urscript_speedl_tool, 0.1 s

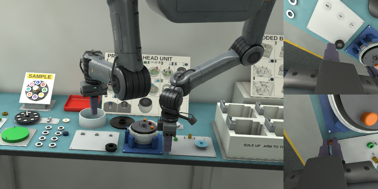R 134 743 1197, 0 100 0, 3 0 100, 11. L -161 623 1252, 0 100 0, 93 0 36, 0. Base. Camera 780, 2 40 92, 100 -4 0

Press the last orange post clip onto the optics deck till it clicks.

speedl(in_tool([0.045, 0.022, -0.183, 0.00, 0.00, 0.00]), a=5) # right
rq_move(254) # right
speedl(in_tool([0.000, 0.000, 0.000, 0.00, 0.00, 0.00]), a=5) # left
rq_move(254) # left
set_base([0.000, 0.000, 0.00])
